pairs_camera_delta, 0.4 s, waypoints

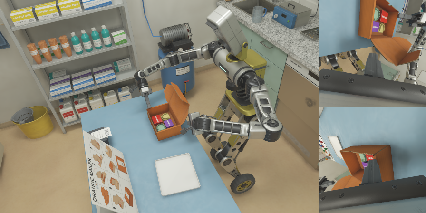R -68 -1 1642, 29 96 -1, -14 5 99, 0. L 162 89 1379, -21 3 98, -21 -98 -2, 0. Base. Camera 1165, -11 -74 -66

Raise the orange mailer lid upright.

R: position x=+1 y=+2 z=+2 rotation rx=+0.5 ry=-0.1 rz=-0.1 grip=+5 | L: position x=+40 y=-37 z=+34 rotation rx=+13.6 ry=-5.6 rz=+6.2 grip=+1 | base forward=+0 left=+0 turn_left=+0.0
